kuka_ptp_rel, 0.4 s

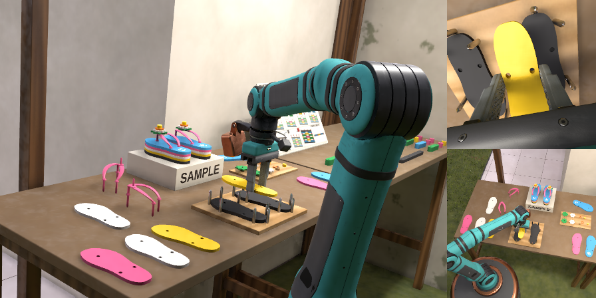R joints 19 -18 124 0 74 -37, 435 -130 90, 0 -1 -100, -32 95 -1, 45. Camera -636 732 526, 80 -55 -25, -54 -83 11

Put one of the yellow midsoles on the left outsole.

PTP_REL {A1 -2.48, A2 -1.03, A3 1.65, A4 0.01, A5 -0.61, A6 2.47}
GRIP(41.7)
